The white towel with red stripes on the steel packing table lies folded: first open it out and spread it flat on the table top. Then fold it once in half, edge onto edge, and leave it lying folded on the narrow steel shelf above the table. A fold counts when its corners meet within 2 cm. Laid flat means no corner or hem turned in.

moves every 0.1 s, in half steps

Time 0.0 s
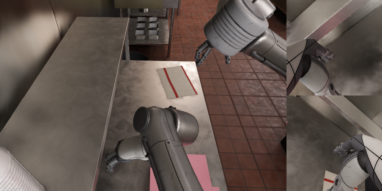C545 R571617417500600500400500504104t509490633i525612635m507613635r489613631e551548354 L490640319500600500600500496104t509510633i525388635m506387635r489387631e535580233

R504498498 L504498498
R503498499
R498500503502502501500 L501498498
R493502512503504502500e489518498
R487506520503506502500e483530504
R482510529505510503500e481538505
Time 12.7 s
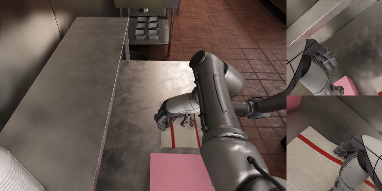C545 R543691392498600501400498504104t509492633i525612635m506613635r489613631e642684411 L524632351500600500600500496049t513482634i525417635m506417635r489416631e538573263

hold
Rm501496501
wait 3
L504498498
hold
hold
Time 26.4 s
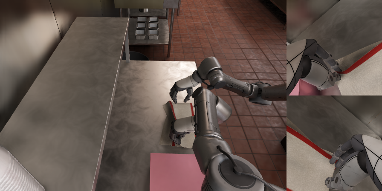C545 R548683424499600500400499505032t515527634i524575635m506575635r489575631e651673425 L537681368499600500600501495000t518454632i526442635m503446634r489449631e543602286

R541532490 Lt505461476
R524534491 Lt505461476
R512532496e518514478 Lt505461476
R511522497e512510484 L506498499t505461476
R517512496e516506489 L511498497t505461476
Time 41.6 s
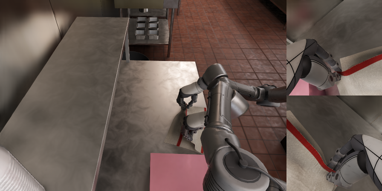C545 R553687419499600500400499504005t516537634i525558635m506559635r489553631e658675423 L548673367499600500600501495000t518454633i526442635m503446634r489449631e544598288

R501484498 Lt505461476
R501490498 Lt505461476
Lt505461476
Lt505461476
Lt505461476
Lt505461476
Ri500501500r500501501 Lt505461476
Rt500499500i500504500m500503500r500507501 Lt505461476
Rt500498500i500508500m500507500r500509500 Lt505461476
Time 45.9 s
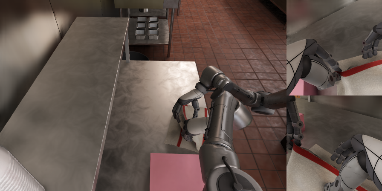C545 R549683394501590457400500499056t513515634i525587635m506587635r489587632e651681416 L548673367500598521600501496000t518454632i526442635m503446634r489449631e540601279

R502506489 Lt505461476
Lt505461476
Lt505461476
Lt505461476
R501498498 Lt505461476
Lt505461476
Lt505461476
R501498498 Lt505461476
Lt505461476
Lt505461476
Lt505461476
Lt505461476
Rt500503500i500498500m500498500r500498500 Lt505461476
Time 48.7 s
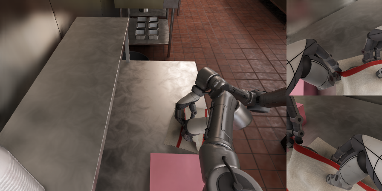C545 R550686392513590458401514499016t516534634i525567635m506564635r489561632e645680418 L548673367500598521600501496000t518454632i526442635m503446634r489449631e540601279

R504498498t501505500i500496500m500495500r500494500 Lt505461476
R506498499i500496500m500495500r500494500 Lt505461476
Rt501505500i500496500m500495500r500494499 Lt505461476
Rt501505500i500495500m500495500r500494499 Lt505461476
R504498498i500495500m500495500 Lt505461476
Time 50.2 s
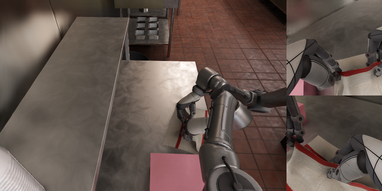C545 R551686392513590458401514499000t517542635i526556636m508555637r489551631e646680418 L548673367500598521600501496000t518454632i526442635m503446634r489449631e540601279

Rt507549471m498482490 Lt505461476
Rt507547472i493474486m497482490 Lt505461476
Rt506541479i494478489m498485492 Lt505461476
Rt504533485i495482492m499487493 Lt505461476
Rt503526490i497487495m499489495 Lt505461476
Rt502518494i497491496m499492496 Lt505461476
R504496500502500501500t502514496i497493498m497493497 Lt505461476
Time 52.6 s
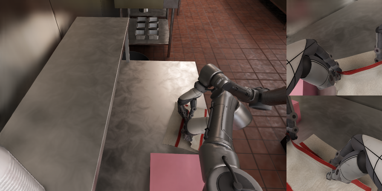C545 R552684398510593464401511501001t516539636i526556636m507555637r489551631e648678421 L548673367500598521600501496000t518453632i526441636m509445635r489448631e540601279

Lt505460476
Rt500499500i500501500m500501500r500501500 Lt505460476
Ri500501500 Lt505460476m497514493
Lt506460476i493530485
Rt500499500i500501500m500501500r500501500 Lt506460475m498515492
Lt505461475
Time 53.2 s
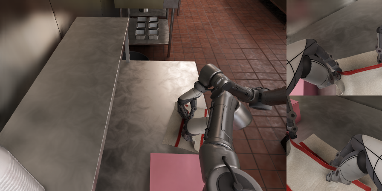C545 R552684398510593464401511501002t516536637i525552635m507557637r489553631e648678421 L548673367500598521600501496000t518452633i526441637m503446635r489449631e540601279

Ri500501500 Lt506460475
Rt500499500i500501501m500501500r500501500 Lt506460475
Lt506460475
Ri500501500 Lt506460475
Ri500501500m500501500r500501500 Lt506460475
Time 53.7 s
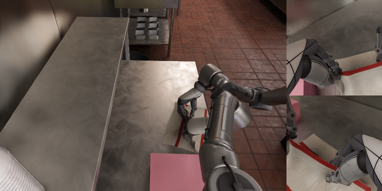C545 R552684398510593464401511501005t516534637i524552635m507558637r489554631e648678421 L548673367500598521600501496000t518452633i526440637m506446635r489448631e540601279

Rt500501500 Lt506460475
Lt506460475
Ri500501500m500501500r500501500 Lt506460475
Lt506460475
R502498501t500499500 Lt506460475
R502498504502502501500i500501500m500501500r500501500 Lt506460475
R505496510 Lt506460475
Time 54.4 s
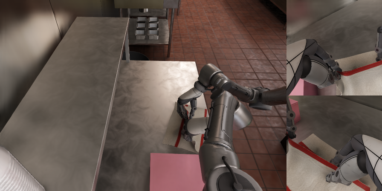C545 R552684399510593465401511502006t516534637i524554635m507560637r489556631e649678421 L548673367500598521600501496000t518452633i526440637m506446635r489448631e540601279

R507496516504502500500 Lt506460475
R507496523506504501500t500501500i500501500m500501500r500501500 Lt506460475
R508496526508504502500 Lt506460475
R507496528508504502500 Lt506460475
R508496526505504503500i500501500m500501500r500501500 Lt506460475
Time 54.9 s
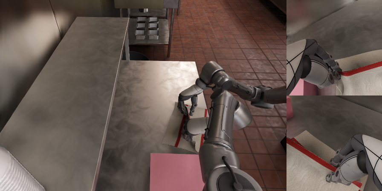C545 R553684406507595469401509505007t516535637i524555635m507561637r489557631e652676422 L548673367500598521600501496000t518452633i526440637m506446635r489448631e540601279

R508496526505504503500t500499500 Lt506460475
R506496525506504501500 Lt506460475
R505496519506504501500i500501500r500501500e503500499 Lt506460475
R504496512 Lt506460475
R505498508502502501500t500501500 Lt506460475
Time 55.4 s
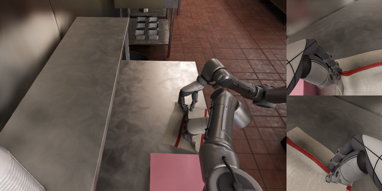C545 R554684412505596473401507509009t516534637i524556635m507562637r489558631e654675423 L548673367500598521600501496000t518452633i526440637m506446635r489448631e540601279

Ri500501500r500501500 Lt506460475
Lt506460475
Lt506460475
Rt500499500i500501500r500501500 Lt506460475
Rt501507498i501502501m499497498 Lt506460475
Rt501504498i501505501m499500498r500504500 Lt506460475
Rt500500498i501508501m499504499r500507500 Lt506460475
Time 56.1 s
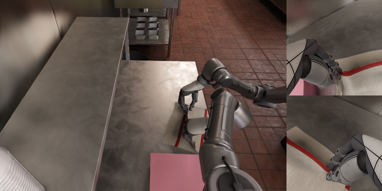C545 R554684413504596473401507510004t517539635i525559635m507560636r489560631e655675423 L548673367500598521600501496000t518452633i526440637m506446635r489448631e540601279

Rt499493499i500510500m500509500r500509500 Lt506460475
Rt498490499i500511500m500511500r500511501 Lt506460475
Rt498490500i500510500m500510500r500510501 Lt506460475
Rr500506500 Lt506460475
Lt506460475
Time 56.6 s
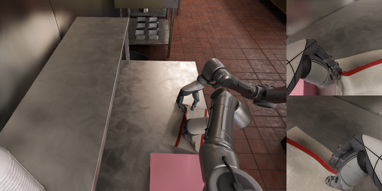C545 R554684413504596473401507510028t515529634i525573636m506573635r489574632e655675423 L548673367500598521600501496000t518452633i526440637m506446635r489448631e540601279

Rt500499500 Lt506460475
Lt506460475
Lt506460475
Lt506460475
R504498498 Lt506460475
R504500498502500501500 Lt506460475
R504502500503498499500 Lt506460475
R504504500504496500500 Lt506460475
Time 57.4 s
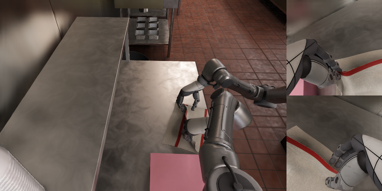C545 R555684413505597474401507509031t515527634i525575636m506575636r489575631e655675423 L548673367500598521600501496000t518452633i526440637m506446635r489448631e540601279

R503506502507496500500 Lt506460475
R502508504510496499500 Lt506460475
R504510505510496499500 Lt506460475
R504512505509496501500 Lt506460475
R502510504509496501500 Lt506460475
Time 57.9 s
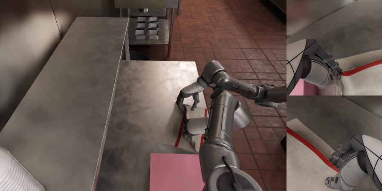C545 R555687414506598481400507506031t515527634i525575636m506575636r489575631e656674423 L548673367500598521600501496000t518452633i526440637m506446635r489448631e540601279

R502506501 Lt506460475
R502504501504498500500 Lt506460475
Lt506460475
Lt506460475
Lt506460475
Lt506460475
Rt500502500i500498500m500498500r500499500 Lt506460475
Rt501506500i500494500m500495500r500496500 Lt506460475
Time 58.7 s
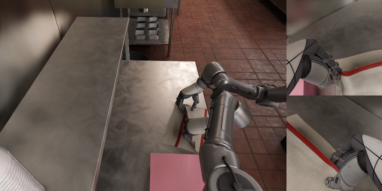C545 R555689415506599486400507504031t515527634i525574636m506574636r489575631e657674423 L548673367500598521600501496000t518452633i526440637m506446635r489448631e540601279

Rm500495500 Lt506460475
Rt501505500i500494500m500494500r500496500 Lt506460475
Rt501504500i500494500m500494500r500496500 Lt506460475
Rt501504500i500494500m500494500r500496500 Lt506460475
Rt501504500i500494500m500494500r500496500 Lt506460475
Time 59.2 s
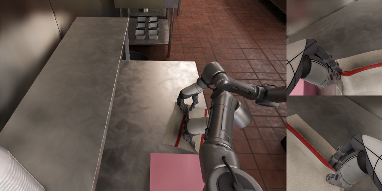C545 R555689415506599486400507504014t516535634i525565636m506565636r489568631e657674423 L548673367500598521600501496000t518452633i526440637m506446635r489448631e540601279

Rt501504500i500494500m500494500r500496500 Lt506460475
Rt501504500i500494500m500494500r500496500 Lt506460475
Rt501504500i500493499m500494499r500496500 Lt506460475
Rt501504500i499493499m500494499r500496500 Lt506460475
Rt501504500i499494499m500494500r500496500 Lt506460475
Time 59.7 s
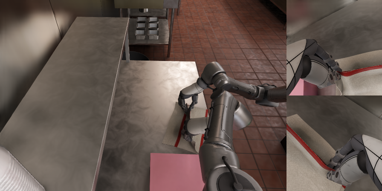C545 R555689415506599486400507504000t517540635i525556636m506557635r489562631e657674423 L548673367500598521600501496000t518452633i526440637m506446635r489448631e540601279

Rt501505500i499495499m500495500r500496500 Lt506460475
Rt501506500m500495500r500495500 Lt506460475
Rt501510497i499495498m500496498r500494500 Lt506460475
Rt504529488i496484493m499490495r500493500 Lt506460475
Rt506544476i493475487m498485491 Lt506460475
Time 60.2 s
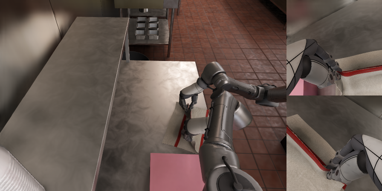C545 R555689415506599486400507504000t517541635i526554636m507555637r489554631e657674423 L548673367500598521600501496000t518452633i526440637m506446635r489448631e540601279

Rt507549471i491473485m498483490 Lt506460475
Rt507548471i489475486 Lt506460475
Rt507548471 Lt506460475
Rt507547471i491474485 Lt506460475
Rt507547471 Lt506460475
Rt507547471 Lt506460475
Rt507547471 Lt506460475
Rt507547471 Lt506460475
Rt507547472 Lt506460475
Rt507547472 Lt506460475
Rt507547471 Lt506460475
Rt507547471 Lt506460475
Rt507547471 Lt506460475
Rt507547471 Lt506460475
R503494499t507547472 Lt506460475
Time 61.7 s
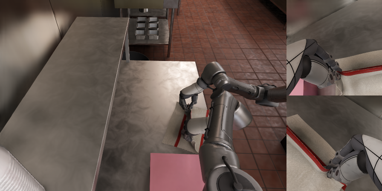C545 R555689415506599486400507504000t517543635i526553635m507555637r489552631e657674423 L548673367500598521600501496000t518452633i526440637m506446635r489448631e540601279

R500488500502500501500t507547472 Lt506460475
R497480501506500501500t507547472 Lt506460475
R496470500510502504500t507547472 Lt506460475
R494462501510502506500t507547472 Lt506460475
R494460501510502506500t507547471 Lt506460475
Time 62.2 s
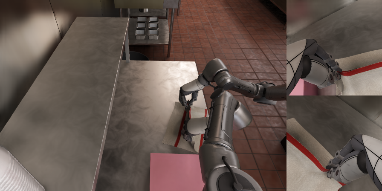C545 R554682417503600492400503506000t517543635i526553635m507555637r489552631e655673425 L548673367500598521600501496000t518452633i526440637m506446635r489448631e540601279

R493460500511502505500t507547471 Lt506460475
R493462500511502505500t507547471 Lt506460475
R496470500509502505500t507547471 Lt506460475
R498480499505500503500t507547471 Lt506460475
Rt507547471 Lt506460475
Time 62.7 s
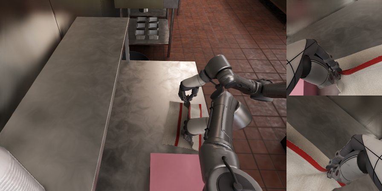C545 R552674417499600500400499507000t517543635i526553635m507555637r489552631e651670429 L548673367500598521600501496000t518452633i526440637m506446635r489448631e540601279

R501494498t507547471 Lt506460475
Rt507547471 Lt506460475
Rt507547471 Lt506460475
Rt507547471 L503496499t506460475
R506484499498500499500t507547471 L507484500498500499500t506460475
R511466502497500498500t507547471e485490512 L512468500498500496500t506460475
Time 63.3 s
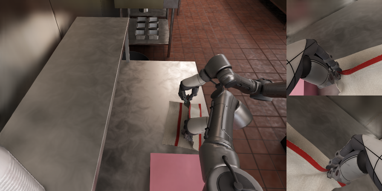C545 R552673417500600499400500507000t517543635i526553635m507555637r489552631e650669429 L548672367500598520600500496000t518452633i526440637m506446635r489448631e540600279

R516438505491498495500t507547471 L521444501496500495500t506460475
R519414507488496493500t507547471e479442553 L528420501493500493500t506460475
R526400507486496492500t507547471e494410571 L534406502492500490500t506460475
R534396506486498492500t507547471e509390573 L538400502494500491500t506460475
R540396503488498493500t507547472e520386564 L544400501495500492500t506460475e512436515
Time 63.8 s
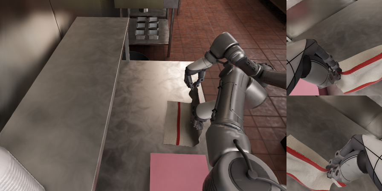C545 R558651419506599489400506505000t517543635i526553635m507555637r489552631e648652444 L556651368507599515600494496000t518452633i526440637m506446635r489448631e541587281

R544396501490500494500t507547472e525390551 L545400499498500492500t506460475e518420513
R547396500490500494500t507547472e530390539 L546400498500500493500t506460475e524410510
R547398500490500494500t507547472e523408528 L548400499499500494500t505461475e528406508
R549406500490500494500t507547472e526420518 L549410500499500494500t505461475e535404508
R552420499491500495500t507547472e526438511 L550422498500500496500t505461475e535422508
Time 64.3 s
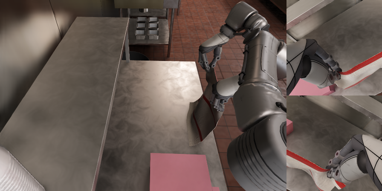C545 R569627419510598482401511504000t517543635i526553635m507555637r489552631e656625453 L567626368512598514599488496000t518452633i526440637m506446635r489448631e549562284

R555440498t507547472e533456504 L553442497499500497500t505461475e530446509
R553460497t507547472e536474499 L551462496t505461475e532448513
R539484498499500497500t507547472e531490495 L538486495t505461475e523464512
R518506497t507547472e526496495 L518508497t505461475e506494509
R489530498500500500500t507547472e525494494 L489532498t505461475e492518505
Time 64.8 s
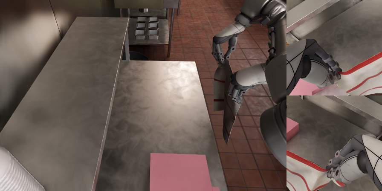C545 R581617419512597479401514504000t517543635i526553635m507555637r489552631e664619453 L579617368514598513599487496000t518452633i526440637m506446635r489448631e555551286

R468546499501500503500t507547472e512500496 L466548498499500502500t505461475
R452554499501500506500t507547472 L452556499500500507500t505461475
R442558499504500509500t507547472 L442558499501500510500t505461475
R436558501505500515500t507547472 L436558501499500513500t505461475
R432558500506500518500t507547472 L430558499500500516500t506460475
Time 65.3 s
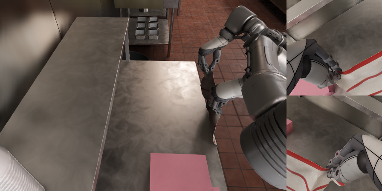C545 R567632420507598481400508504000t517543635i526553635m507555637r489552631e664621453 L565632369508599512600493496000t518452633i526440637m506446635r489448631e551559285

R430558499507502519500t507547472 L429558501501500517500t506460475
R428560498507502519500t507547472 L427558500500498516500t506460475
R427560500507500519500t507547472 L427558500500498516500t506460475
R427560500507500519500t507547472 L427558500498500518500t506460475
R427558500506502518500t507547472 L427560500500500519500t506460475e487550506
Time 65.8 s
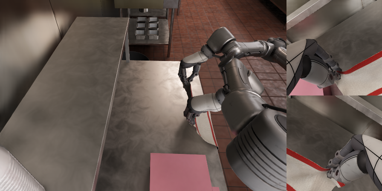C545 R548647421494599487400495504000t517543635i526553635m507555637r489552631e656627453 L547647369495599512600505496000t518452633i526440637m506446635r489448631e548567286

R427558500505502519500t507547472 L426558502501500517500t506460475e487554506
R426560499507500519500t507547472 L427558500500500516500t506460475e493548512
R428560498507500519500t507547472 L427558500498500518500t506460475e496546514
R428560498506500518500t507547472 L427560500500500519500t506460475
R428560498506502518500t507547472 L429560501501500517500t506460475
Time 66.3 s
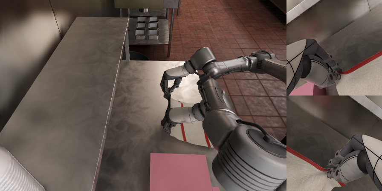C545 R525665422478597492402479504000t517542635i526553635m507555637r489552631e644642448 L523665370479597510597522496000t518452633i526441637m506446635r489448632e546580288

R436558498508502514500t507547472 L436556501501498514500t506460475
R448556496508500510500t507547472 L451554500t506460475e493572503
R467550496506500501500t507547471 L468550499500500500500t506460475e487582487
R483546497507502493500t507547471 L485548498500500493500t506460475e488578481
R495540497507502485500t507547472 L497542498500500484500t506460475
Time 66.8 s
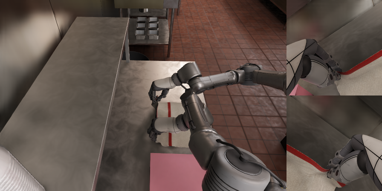C545 R513680422474597498403474504000t517542635i526553635m507555637r489552631e634655442 L511679371475596509597525496000t518452633i526441637m506446635r489448632e544598287

R504538498504502479500t507547472 L502538497501500479500t506460475
R507536497501500475500t507547472 L506536499500500477500t506460475
R506532499500500474500t507547471 L506532499501500475500t506460475
R506522499499500478500t507547471 L506524499501500479500t506460475e499536490
R504512498499500486500t507547471 L503516495499500486500t506460475e499534490
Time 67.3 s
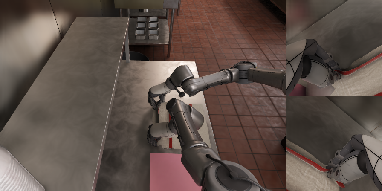C545 R514690422497600500400497504000t517543635i526553635m507554636r489552631e627651443 L513690371497600509600503496000t518452633i526440637m506446635r489448632e543607284

R506510499t507547472 Lt506460475
Rt507547472 Lt506461475
Rt507547472i491473485 Lt505461475
Rt507547472 Lt505461475
R503510499499500497500t507546472 Lt505461475
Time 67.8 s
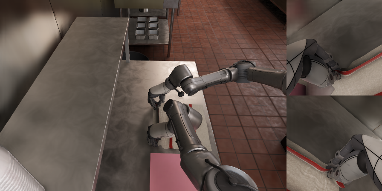C545 R515690422499600500400499504000t517543635i526554636m507554636r489552631e625651443 L513690371500600509600500496000t518452633i526440637m506446635r489448632e543609283

Rt504533483i495485492m499494495r499508502 L501508498t502474486i495519491m500504496r499492501
R500510500t498499498i500512501m500518501r500520502 L498510499t497508500i499491500m501482501r500480502
R494510501t495472500i502533501m499531502r500537500 L494510499t494535502i500475500m501469501r500460501
R488508500t494464500i500531500m499535500r500532499 L488508497t493541501i502471498m500470501r500469499
R487506499t494461499i498531499m498530499r500519498 L485506498t494535500i501468498m500475500r500482498
